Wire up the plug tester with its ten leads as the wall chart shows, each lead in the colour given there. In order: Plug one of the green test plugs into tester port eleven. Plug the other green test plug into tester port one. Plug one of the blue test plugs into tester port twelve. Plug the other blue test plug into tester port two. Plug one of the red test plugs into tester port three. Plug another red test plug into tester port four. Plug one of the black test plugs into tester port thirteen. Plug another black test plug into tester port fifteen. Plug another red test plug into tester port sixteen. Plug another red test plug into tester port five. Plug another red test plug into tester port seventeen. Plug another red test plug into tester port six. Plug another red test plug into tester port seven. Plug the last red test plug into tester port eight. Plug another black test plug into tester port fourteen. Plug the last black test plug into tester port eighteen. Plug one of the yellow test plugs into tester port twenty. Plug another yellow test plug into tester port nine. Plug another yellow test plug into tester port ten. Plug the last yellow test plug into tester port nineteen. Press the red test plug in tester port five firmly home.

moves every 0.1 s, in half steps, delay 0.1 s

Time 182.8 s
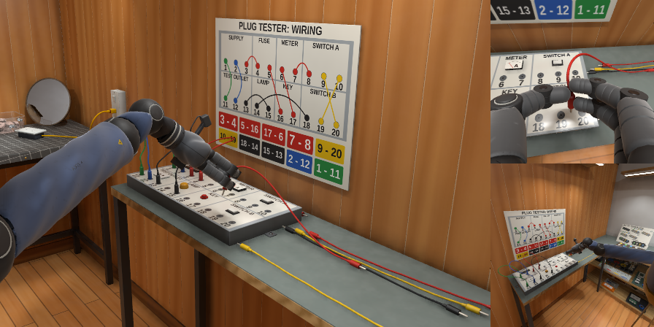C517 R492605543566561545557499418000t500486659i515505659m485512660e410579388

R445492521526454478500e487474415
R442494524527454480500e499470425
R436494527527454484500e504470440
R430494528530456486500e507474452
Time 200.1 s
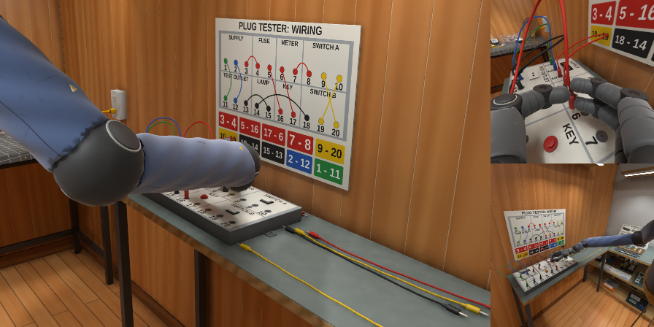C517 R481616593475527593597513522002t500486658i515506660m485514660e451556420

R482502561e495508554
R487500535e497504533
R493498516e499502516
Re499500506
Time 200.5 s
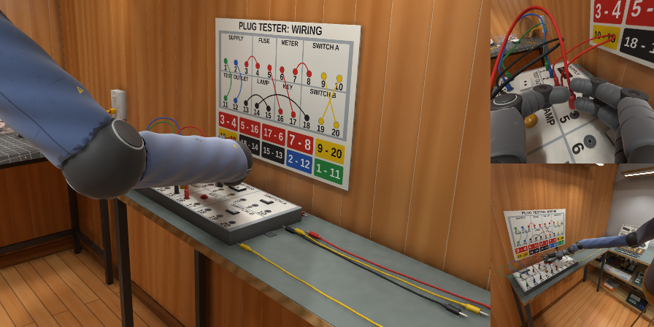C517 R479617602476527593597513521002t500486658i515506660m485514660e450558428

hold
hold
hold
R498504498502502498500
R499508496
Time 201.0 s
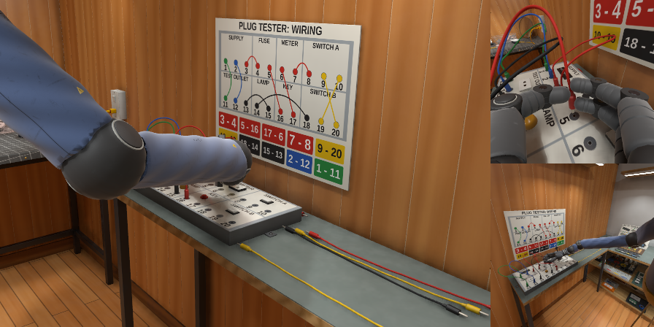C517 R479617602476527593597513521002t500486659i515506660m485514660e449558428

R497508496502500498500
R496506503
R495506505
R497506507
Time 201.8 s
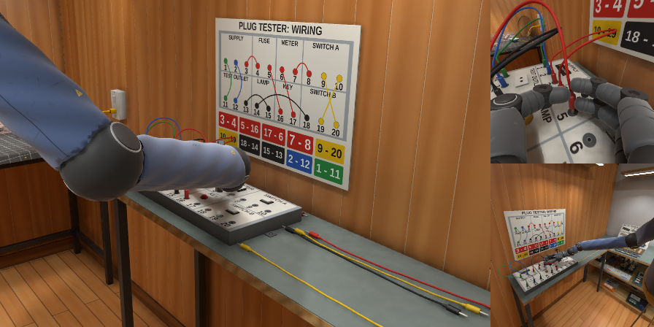C517 R479621602477526594597511521002t500486659i515506660m485514660e448559429

hold
hold
hold
hold
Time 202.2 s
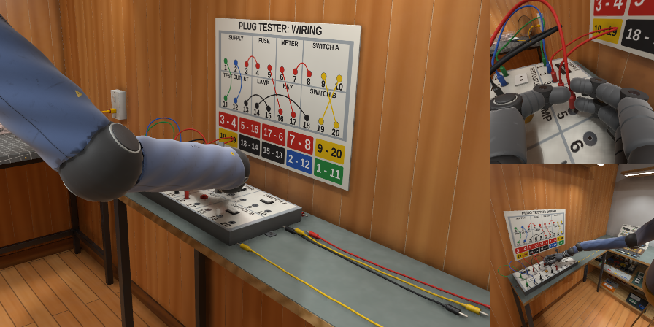C517 R479621602477526594597511521002t500486658i515506660m485514661e448559429

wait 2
R498498500
R498502500t500508495i500493496m500491495
R498506500t500509495
R498510498t500508496m500492496
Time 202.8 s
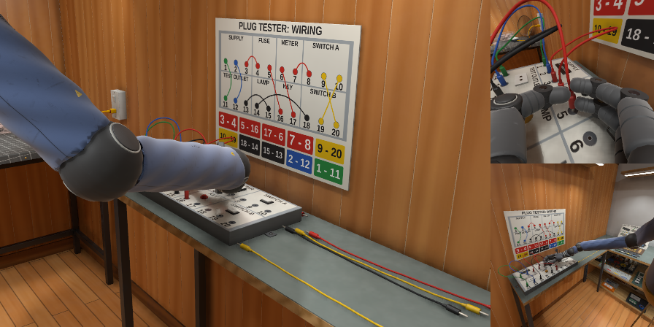C517 R479622602477526594597511521001t500486658i515505660m485514661e448559430

R498512498m500491495
R498514498t500509495i500492496m500490495
R498512500t500510494
R498516498
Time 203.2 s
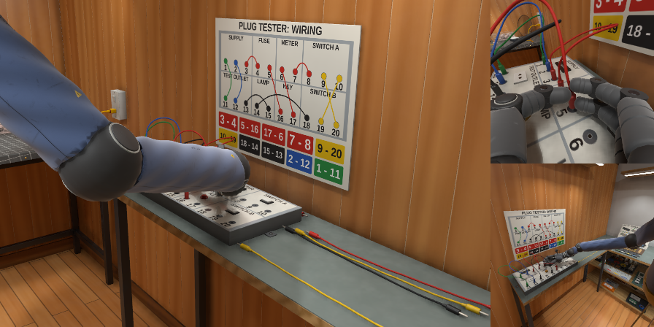C517 R479623602477526594597511521000t500487658i515505660m485514661e448559431

R496518499
hold
Rt500510495
R498508498
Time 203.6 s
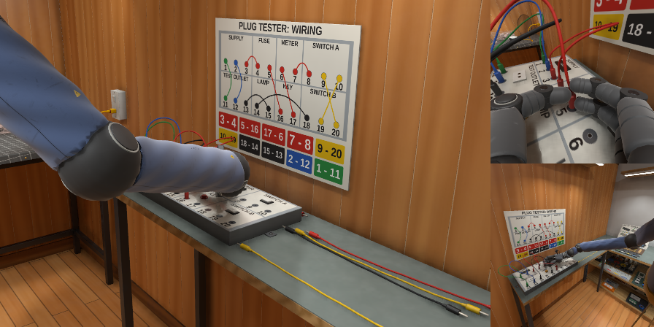C517 R479624602477526594597510521000t500487658i515505660m485514661e448559431

R497502496
R498500498
hold
hold
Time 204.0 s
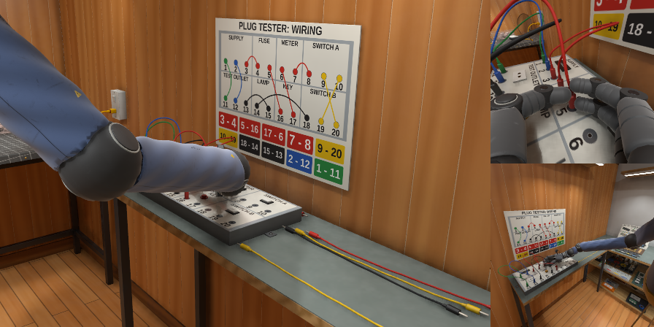C517 R479624602477527594597511521000t500487658i515505660m485514661e448560431

R496506499
R496510501
R496514503
R496516503
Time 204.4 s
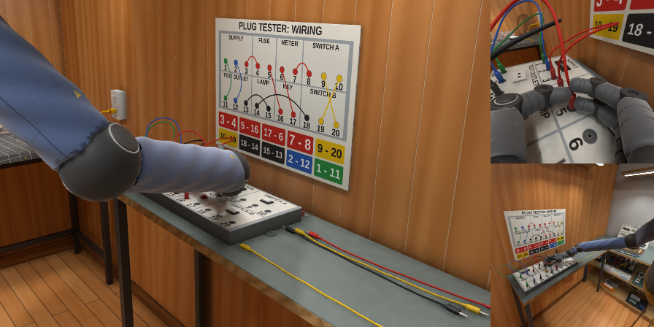C517 R479624603477526594597510521000t500487658i515505660m485514661e448560431

R494518499
R493516497
R495514495
R494514493
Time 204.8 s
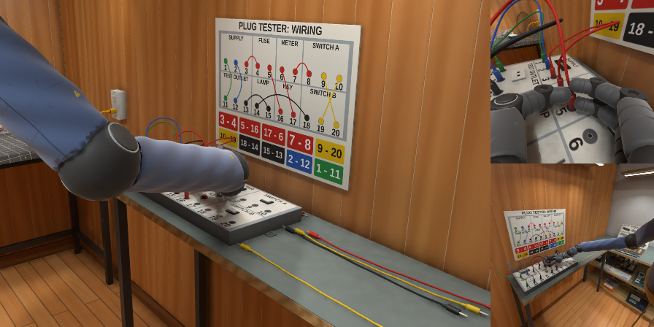C517 R479624603477527593597509521000t500487658i515505660m485514661e448560431

R496514493
R499514494
R501514496
hold
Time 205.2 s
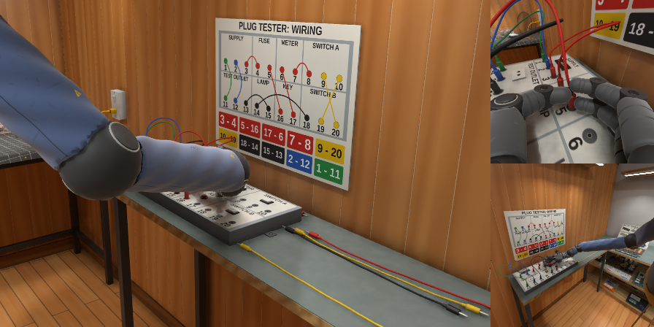C517 R479624603477527593597509521000t500487658i515505660m485514661e448559431

R502514498
R500514500
R498514498
R497512496e498502502
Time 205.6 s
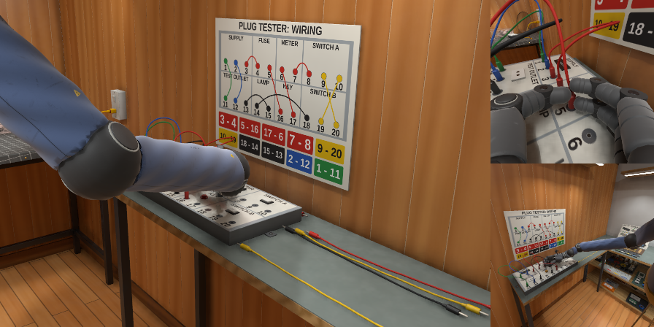C517 R479624603477527593597509521000t500487658i515505660m485513661e448560431

R497506496
R497500496
R497498496i500491495m500490494
hold
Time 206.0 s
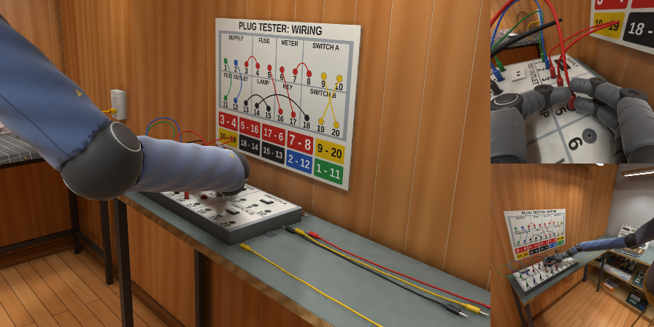C517 R479624603477528593597510521000t500487658i515505660m485513661e448559431

hold
Rt500509495i500493496m500491495
Rt500503497i500501498m500496496
Rt500497500i500509500m500501499
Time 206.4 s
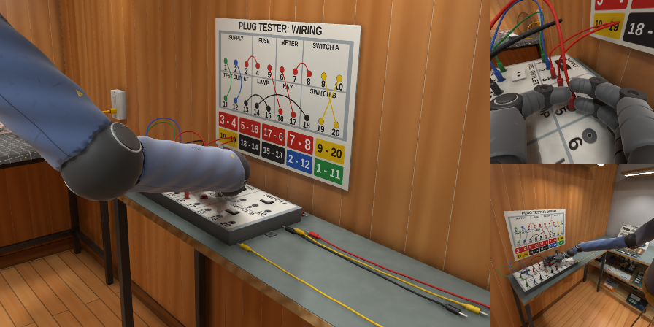C517 R479624603477527593597510521000t500487658i515506660m485514661e448559430

Rt500495501i500511500m500503499
Rt500494501i500510500m500503499
Ri500505500m500503499
Rt500499500m500503500
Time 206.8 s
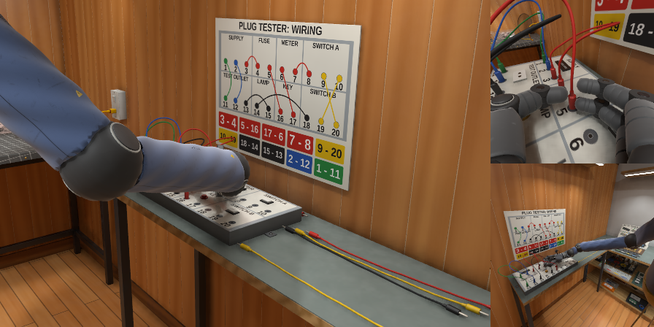C517 R479624603477527594597511521013t500481659i515517660m485516660e448559431

Rm500503500
hold
R501500494m500503501
R502498489
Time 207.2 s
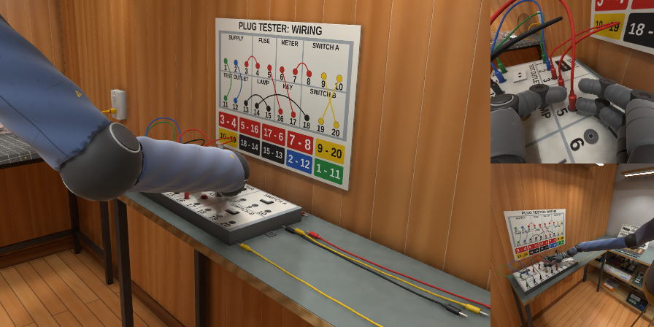C517 R479624602477527594597511521013t500481659i515517660m485517660e448559430

R503492485m500503501
R504486481
R505480474
R499470464m500499500
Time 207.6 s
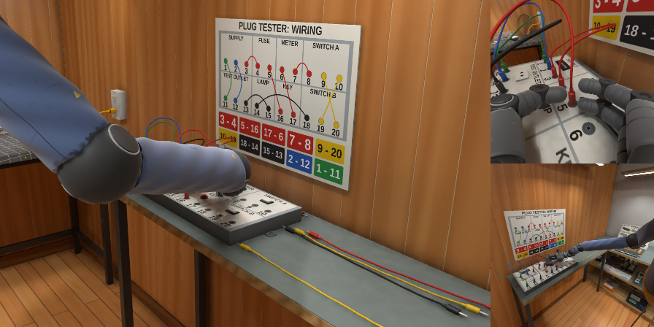C517 R480621597477527594597511521014t500481659i515517660m485519660e448559426

R489460447e505490436
R490456439500508500500m500498500e494496418
R500458439496522499500
R510466447493534497500
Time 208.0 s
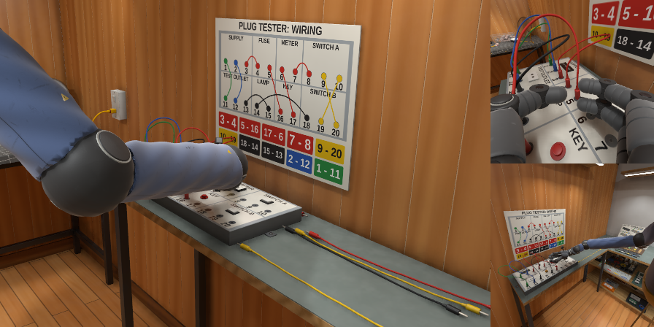C517 R480614586484528595598511513014t500481659i515517660m485517660e446559409

R514472456491544498500
R516478466489550498500
R516480470488552500500e449528457
R521482471486552501500e456526474
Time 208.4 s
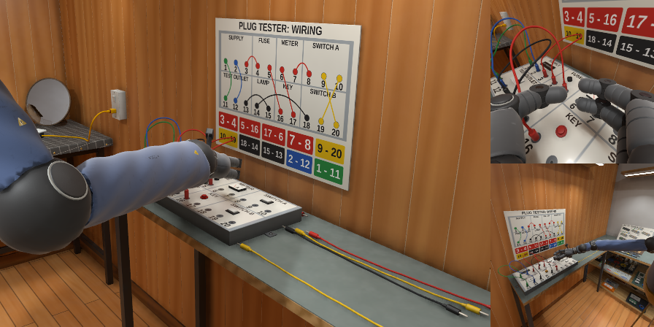C517 R485608577520537591596510475013t500481659i515517660m485517660e436564395

R523482473486552501500e455530491
R522484475486552503500e456536507
R522484475485552505500e459534520
R522484477485554507500e465534538
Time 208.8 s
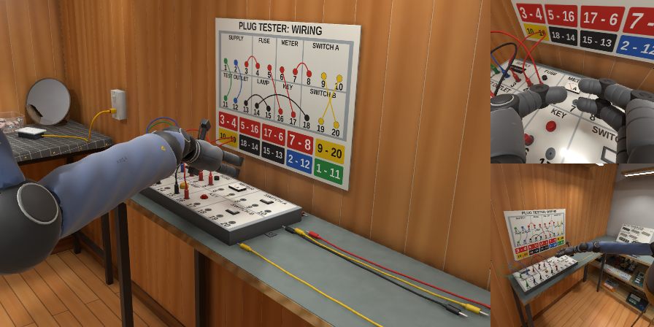C517 R490606571545546576584508446013t500481659i515517660m485517660e428570395

R526484476485554507500e473530550
R526488478484554511500e484526562
R528490478484554513500e501516573
R529490480485554515500e522500581
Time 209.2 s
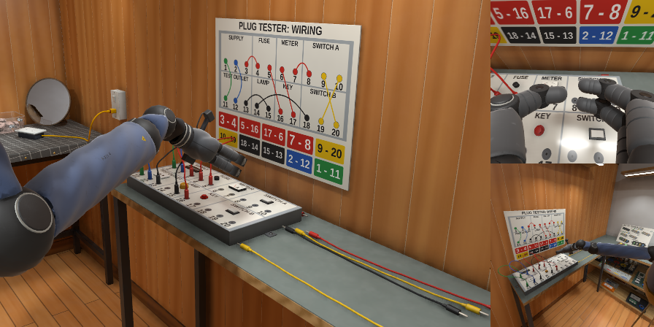C517 R497604565564557550557507418013t500481659i515517660m485517660e424575406

R531490480485552517500e548482586
R534492479486552519500e564466587
R536494478486554523500e571460588
R539494480489554525500
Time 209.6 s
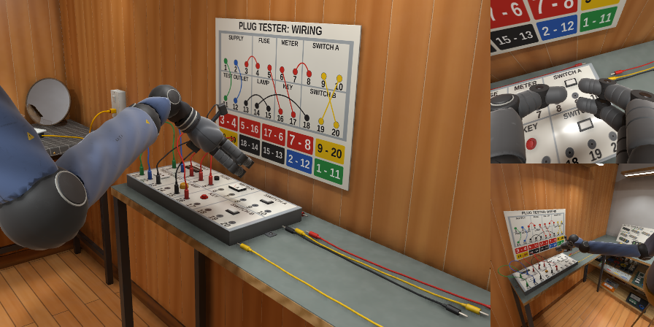C517 R504603559568570520524505403013t500481659i515517660m485517660e434571422

R543494479491552526500
R545494479494550530500
R544496477497550533500
R548500476498550533500
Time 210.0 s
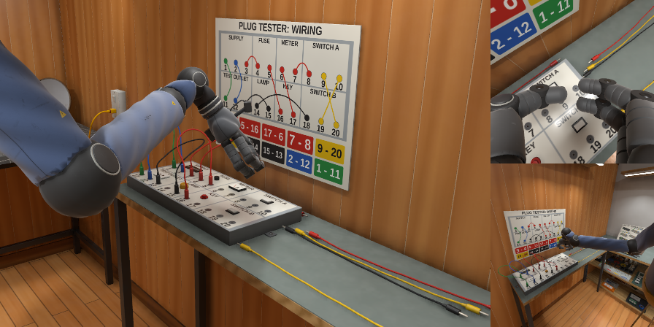C517 R513603553554584496487503401013t500481659i515517660m485517660e439567437

R553502477501550535500
R554506477505548536500
R558508474509546535500
R560512472513544534500
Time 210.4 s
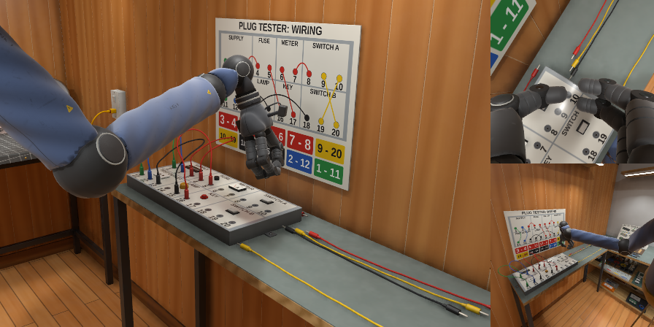C517 R525605547524596485451499413013t500481659i515517660m485517660e437566454

R559514470517542535500
R561516467519540535500
R565518467523538532500
R563526467522534528500
